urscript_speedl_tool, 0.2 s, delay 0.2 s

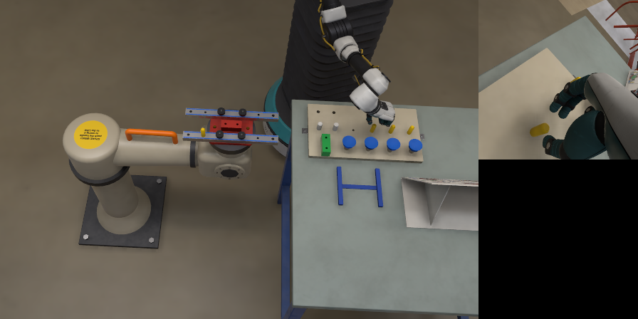R 537 1585 1018, 0 100 0, 98 0 21, 31, tips 14 24 124, 24 70 125, 6 70 125, -10 40 66, -21 40 59. Base. Camera 2524, 2 88 47, 100 -2 0

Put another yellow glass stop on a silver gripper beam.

speedl(in_tool([-0.003, 0.001, 0.062, 0.00, 0.00, 0.00]), a=5)
rq_move(173)
set_thumb([0.000, 0.000, 0.000])
set_index([0.000, 0.000, 0.000])
set_middle([0.000, 0.000, 0.000])
set_ring([0.000, 0.000, 0.000])
set_little([0.000, 0.000, 0.000])
set_base([0.000, 0.000, 0.00])
